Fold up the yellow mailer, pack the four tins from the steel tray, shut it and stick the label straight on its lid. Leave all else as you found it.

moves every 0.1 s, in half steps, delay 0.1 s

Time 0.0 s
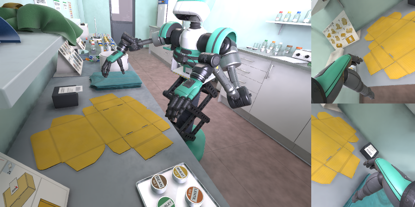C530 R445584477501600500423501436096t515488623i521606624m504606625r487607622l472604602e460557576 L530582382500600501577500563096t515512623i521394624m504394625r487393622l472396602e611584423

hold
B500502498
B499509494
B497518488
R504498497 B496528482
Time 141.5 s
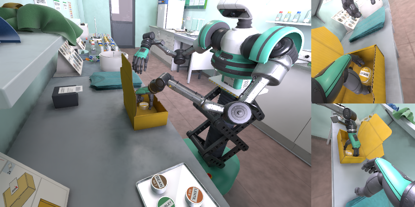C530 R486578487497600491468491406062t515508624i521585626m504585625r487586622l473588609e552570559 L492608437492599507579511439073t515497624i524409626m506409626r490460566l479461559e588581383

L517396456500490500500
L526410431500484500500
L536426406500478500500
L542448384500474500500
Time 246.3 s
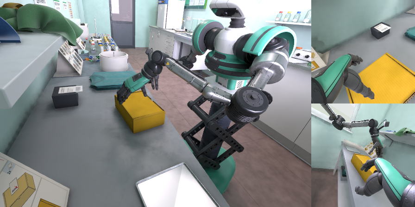C530 R507594463517583447483450415051t515514625i524578626m506582626r490540566l479539560e566581558 L482583407498596528596493529096t515512623i521394624m504394626r487393622l472396602e576557354

R416474526477500527500t500502500m500496500 L531476441487532494500e530468465
R405470523477506525500t500502499i500497499m500498499 L533480442487532494500
R396468514481516520500t501511498i500493499m500493499r500500498l500500498 L533482442487532494500
R395468505486526514500t500502500i500499500m500499500r499500500l501500500 L533486442487532494500
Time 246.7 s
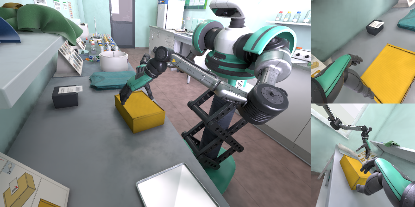C530 R489588468502575434494434425041t515518625i524574625m506575625r490540566l479539560e561584551 L489578395506598518599492508096t515512623i521394624m504394626r487393622l472396602e582551347

R406472497491534507500i500502500r500500501 L531486443487530494500
R419476488494538501500l500500501 L531486445487530494500
R431482484496540500500 L530486449487528494500
R438486482498542500500t500499500 L530488451487526494500
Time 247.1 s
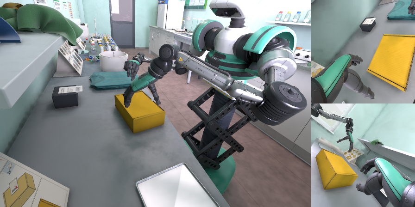C530 R469583468484570430483428432038t515521625i524573625m506573625r490540566l479539560e554585545 L495576383513599507598488487096t515512623i521394624m504394626r487393622l472396602e588547343

R444486481498540500500 L528490455489524495500
R450488478498540498500 L523492460490522497500
R454490478498538498500 L515496478494514497500
R458490479500538498500
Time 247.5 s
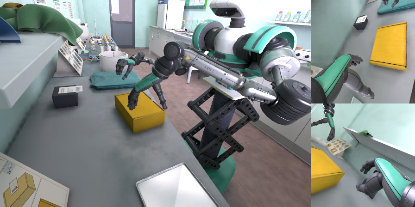C530 R456580464467569436465428440039t515520625i524574625m506574625r490540566l479539560e552586542 L501574373516599496594484471096t515512623i521394624m504394626r487393622l472396602e592544340

R460490479500536500500 L500500500
R464490480498536500500
R466490480498534500500
R470492480498532498500
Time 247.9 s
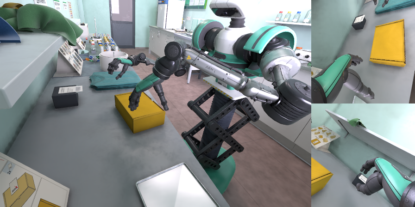C530 R447578460453570446450428451039t515520625i524574625m506574625r490540566l479539560e550587538 L502574372517598495593483469096t515512623i521394624m504394626r487393622l472396602e593544340

R472494481500530498500
R476494483500528498500
R485496490
hold
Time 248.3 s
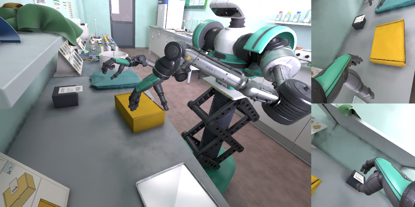C530 R440577457444570456440429462039t515520625i524574625m506574625r490540566l479539560e551592522 L502574372517598495594483469096t515512623i521394624m504394626r487393622l472396602e593544340

R500498500500502500500
R502498500
hold
hold
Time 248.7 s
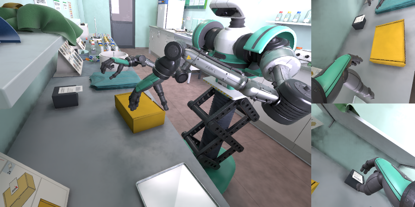C530 R440577457443570458439429464039t515520625i524574625m506574625r490540566l479539560e551592520 L502574372517598495594483469096t515512623i521394624m504394626r487393622l472396602e593544340

hold
R478514499498512500500e499502476
R452530496496526498500e491502455
R431544490495534495500e479494439
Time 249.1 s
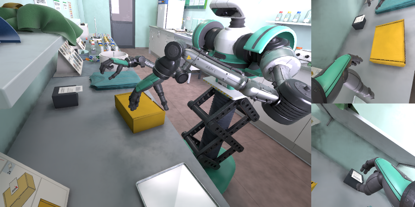C530 R437579457441570460437429468039t515520625i524574625m506574625r490540566l479539560e551592518 L502573372516598495594483469096t515512623i521394624m504394626r487393622l472396602e593544340

R418548482495534495500e468486432
R412548475494528497500e455472440
R421542474496518500500e449466456
R450524484e465474474
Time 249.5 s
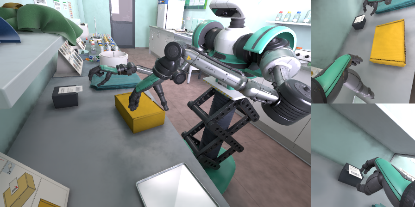C530 R420589453436571470430430485039t515520625i524574625m506574625r490540566l479539560e545590506 L502574372517598495594483469096t515512623i521394624m504394626r487393622l472396602e593544340

R481510494500504500500e487490488
L502498500
hold
hold
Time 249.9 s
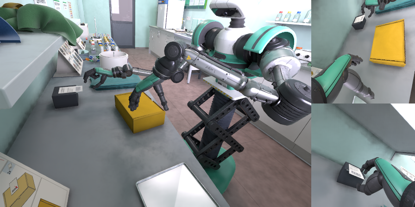C530 R416591452435571471430430487039t515520625i524574625m506574625r490540566l479539560e540586503 L502573372517598495594483469096t515512623i521394624m504394626r487393622l472396602e593544340

hold
hold
R489510495t500503500i500498500m500497500
R473520489t500506500i500496500m500495500
R460524483502500502500m500495500
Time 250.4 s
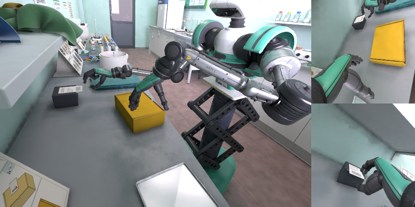C530 R414592451435571471430430487036t515522625i524573625m506572625r490540566l479539560e539586503 L502573372517598495594483469096t515512623i521394624m504394626r487393622l472396602e593544340

R456522481t500505500i500496500m500495500
R458516479t500504500i500496500m500495500
R462508481t500504500i500496500m500495500
R477502489t500505500i500496500m500495500
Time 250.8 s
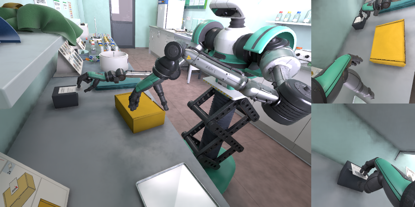C530 R405596447435570472430430486023t515528625i524567625m506565625r490540566l479539560e532579497 L502573372517598495594483469096t515512623i521394624m504394626r487393622l472396602e593544340

Rt500504500i500496500m500495500
Rt500505500i500496500m501500500
Rt500505500i500496501
Rt500505500i500496501
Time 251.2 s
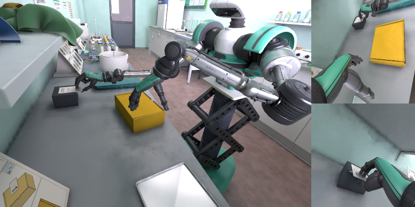C530 R403596446435570472430430486014t515534625i524562625m507563626r490540566l479539560e530576495 L502573372517598495594483469096t515512623i521394624m504394626r487393622l472396602e593544340

Rt500505500i500495500m499500500
Rt499503500i500493499
Rt500503499i500496499m499497499
Rt501508497i499495498m500495498r500500498l500500498
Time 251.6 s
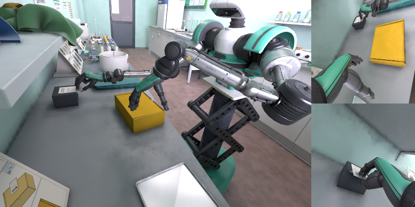C530 R403596446434570472430430486009t515537625i524559626m506563626r490540566l479539560e530576495 L502573372517598495594483469096t515512623i521394624m504394626r487393622l472396602e593544340

Rt502514495i498493497m500493498r500500497l501500497
Rt501513495i498492497m500493497r500500497
Rt501509497i498491497m500493497r500500497l501501497
Rt500505498m500492497r500500497
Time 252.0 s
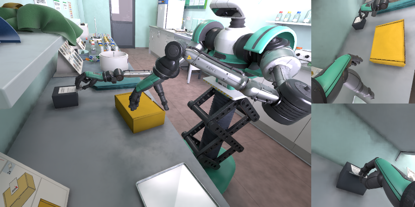C530 R403595446434570472431429487001t516544622i524558626m506562625r490540563l479539557e530576495 L502573372516598495594483469096t515512623i521394624m504394626r487393622l472396602e593544340

Rr500500497l500500498
Rm499493497r500500497l500500498
Rt501506498l500500498
Rr500501497l500501498
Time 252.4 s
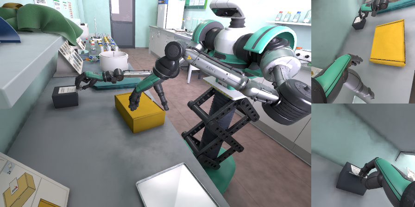C530 R403595446434570472431429487001t515543623i523557625m506561625r491540559l479540554e530576495 L502573372517598495594483469096t515512623i521394624m504394626r487393622l472396602e593544340

Rl500501498
hold
Rr499501499l500501499
hold
Rr499501499
Rr500502499
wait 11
Rt501505498
Rm500493497
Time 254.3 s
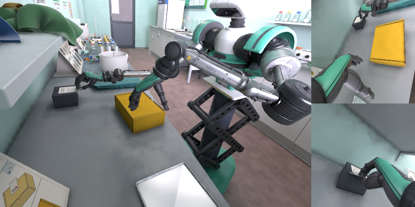C530 R403595446434570472431429487001t515543623i523557625m506561625r490543556l478542551e530576495 L502573372516598495594483469096t515512623i521394624m504394626r487393622l472396602e593544340

hold
hold
hold
hold
Rm499493497
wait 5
R502504502
R502490502
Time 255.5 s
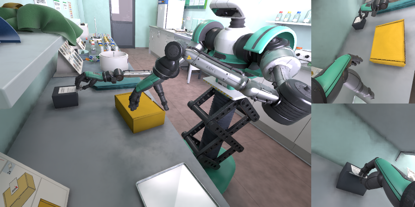C530 R403595446434570472431429487001t515542623i523557625m506561625r490543556l478542551e529576495 L502573372517598495594483469096t515512623i521394624m504394626r487393622l472396602e593544340

R504474502
R506458503500502500500i499492497
R511448505498502504500
R515444508497500508500t501506498m500498499
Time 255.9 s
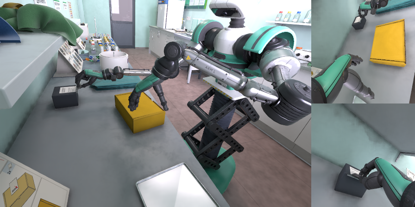C530 R403591446434570472430430487000t516543622i523553624m506556623r490543556l478542551e530576496 L502574372517598495594483469096t515512623i521394624m504394626r487393622l472396602e593544340

R521444511497500510500
R535442514495500511500
R552446516492500515500
R574458505494498517500
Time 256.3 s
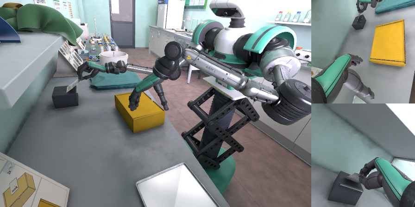C530 R408579448430565471435425489000t516543623i523553624m506557623r490543556l478542551e534581498 L502573372517598495594483469096t515512623i521394624m504394626r487393622l472396602e593544340

R592472485494494515500
R604484460495492511500
R608488442495492509500e578536491
R607492430495492509500e569530498
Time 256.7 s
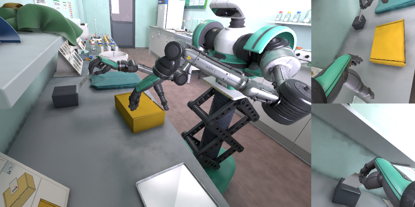C530 R425572446425556466443418491000t516543623i523553624m506557623r490543556l478542551e548590499 L502573372517598495594483469096t515512623i521394624m504394626r487393622l472396602e593544340

R606494426495490509500e560524507
R606496426495490507500e555520509
R607496430497490508500e555516509
R609498435497492506500e558514507
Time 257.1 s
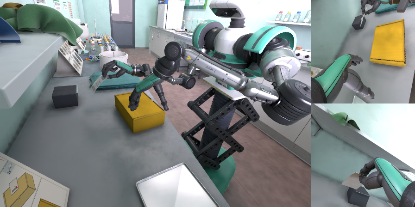C530 R447571432424550460449415490000t516543623i523553624m506557623r490543556l478542551e561596500 L502573372517598495594483469096t515512623i521394624m504394626r487393622l472396602e593544340

R608500440497494506500e558510505
R605502444495496505500e553508508
R601504450495496505500e542506515
R596504453497496506500e525506525
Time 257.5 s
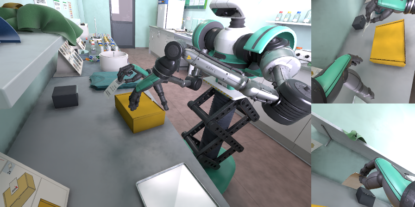C530 R469570420423546456453412490000t516543623i523553624m506557623r490543556l478542551e573598501 L502573372517598495594483469096t515512623i521394624m504394626r487393622l472396602e593544340

R592504459497496506500e506504533
R587504464t500506498m500499500e494502534
R582504468498498504500e486500529
R576502469498498504500e477500523
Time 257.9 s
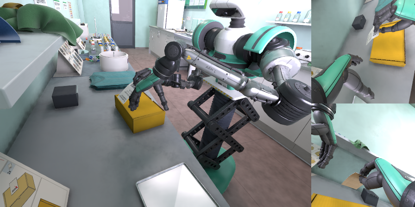C530 R488571412423543453456411492000t516543623i523553624m506557623r490543556l478542551e576599507 L502573372517598495594483469096t515512623i521394624m504394626r487393622l472396602e593544340

R566504474500498504500m500498499e474498519
R540504485500500502500e481498510
R515502494500500502500
hold
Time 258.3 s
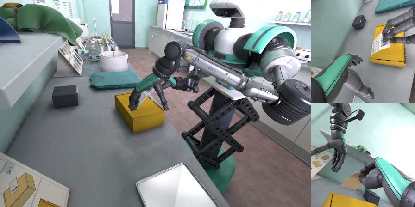C530 R500571407422540453458410492000t515543623i523553624m506557623r490543556l478542551e572599510 L502573372517598495594483469096t515512623i521394624m504394626r487393622l472396602e593544340

hold
hold
B502493500
B505479500
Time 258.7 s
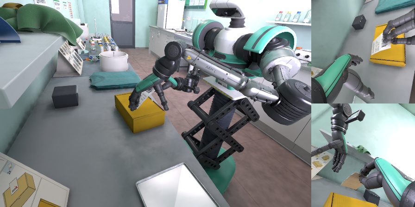C530 R501571406422540452458409492000t515543623i523553624m506557623r490543556l478542551e572599510 L502573372517598495594483469096t515512623i521394624m504394626r487393622l472396602e593544340

B508465500
B509459499
B508464499
B505478500
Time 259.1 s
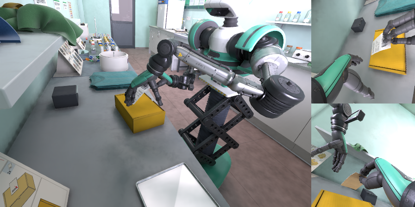C530 R494571417422540453458409492000t515543623i523553624m506557623r490543556l478542551e565599521 L495573383517598495594483469096t515512623i521394624m504394626r487393622l472396602e586544350

hold
hold
hold
hold
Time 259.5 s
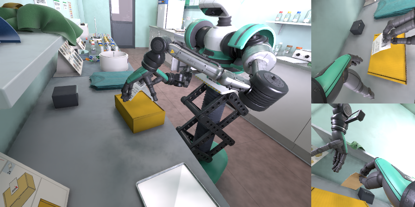C530 R492571421422540452458409492000t515543623i523553624m506557623r490543556l478542551e562599526 L493573387517598495594483469096t515512623i521394624m504394626r487393622l472396602e583544355

hold
hold
hold
hold
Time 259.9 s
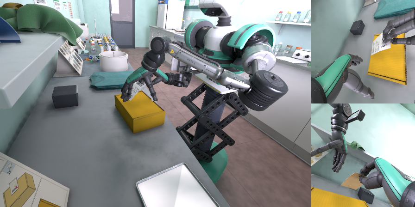C530 R491571422422540452458409493000t515543623i523553624m506557623r490543556l478542551e562599526 L492573388517598494593482469096t515512623i521394624m504394626r487393622l472396602e583544355

hold
hold
hold
hold
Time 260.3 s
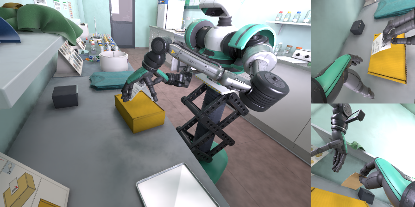C530 R491571422422540452458409492000t515543623i523553624m506557623r490543556l478542551e562599526 L492573387517598495594483469096t515512623i521394624m504394626r487393622l472396602e583544355

hold
hold
hold
hold
Rt500506498
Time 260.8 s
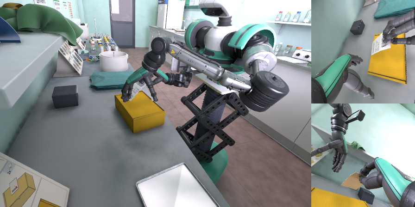C530 R491571422422540452458409492000t515543623i523553624m506557623r490543556l478542551e562599526 L492573387517598495594483469096t515512623i521394624m504394626r487393622l472396602e583544355

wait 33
R500502500
R497516496e484498502 L505500507500502498500
R493530489500502500500e469496502 L508500513498504498500
R493540491e476496501 L510500517498506496500
R499540494500502498500e492498503 L510500517498506496500
